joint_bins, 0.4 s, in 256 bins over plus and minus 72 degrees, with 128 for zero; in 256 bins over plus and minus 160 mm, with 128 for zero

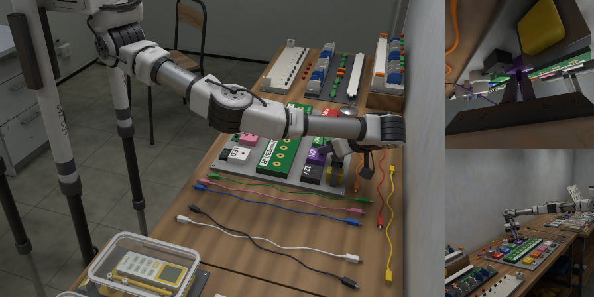R joints 26 78 -88 46 -56 109 64, 782 73 52, -61 48 -63, -63 -78 2, 11. Torso joints 642. Base. Camera 799 -908 677, -25 80 -55, 95 30 0

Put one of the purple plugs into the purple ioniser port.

127 128 128 127 128 129 128 51 128 128 128 128
